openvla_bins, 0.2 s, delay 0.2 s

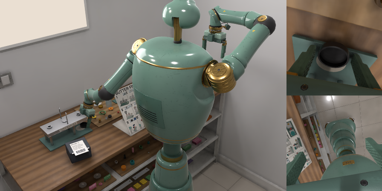R 384 -233 1584, 3 87 48, 67 34 -66, 110. L -389 186 1925, -23 91 34, 67 40 -63, 66. Base. Camera 1113, -3 -87 -48

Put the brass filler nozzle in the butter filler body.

128 128 128 128 128 128 255 133 126 132 135 132 121 152 128 128 128
